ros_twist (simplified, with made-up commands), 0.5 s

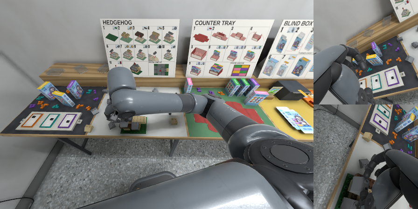R 392 66 94, -8 -26 -96, 47 84 -26, 14, tips 17 25 108, 26 66 110, 6 45 64, -13 42 57. L 398 386 304, 1 -1 -100, -100 -2 -1, 22, tips 18 -20 107, 26 -73 109, 6 -44 75, -13 -40 67. Head -14 51. Camera 124 -18 498, 61 -15 -77, -24 -97 0

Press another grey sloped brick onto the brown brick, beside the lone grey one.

right_twist: {linear: {x: -0.016, y: -0.003, z: -0.009}, angular: {x: -0.01, y: -0.01, z: 0.05}}
right_gripper: {position: 0.000}
right_thumb: {thumb_x: 0.000, thumb_y: 0.000, thumb_z: 0.000}
right_index: {index_x: 0.000, index_y: 0.000, index_z: 0.000}
right_middle: {middle_x: 0.000, middle_y: 0.000, middle_z: 0.000}
right_ring: {ring_x: 0.000, ring_y: 0.000, ring_z: 0.000}
left_twist: {linear: {x: 0.000, y: 0.000, z: 0.000}, angular: {x: 0.00, y: 0.00, z: 0.00}}
left_gripper: {position: 0.022}
left_thumb: {thumb_x: 0.000, thumb_y: 0.000, thumb_z: 0.000}
left_index: {index_x: 0.000, index_y: 0.000, index_z: 0.000}
left_middle: {middle_x: 0.000, middle_y: 0.000, middle_z: 0.000}
left_ring: {ring_x: 0.000, ring_y: 0.000, ring_z: 0.000}
head: {pan: 0.00, tilt: 0.00}
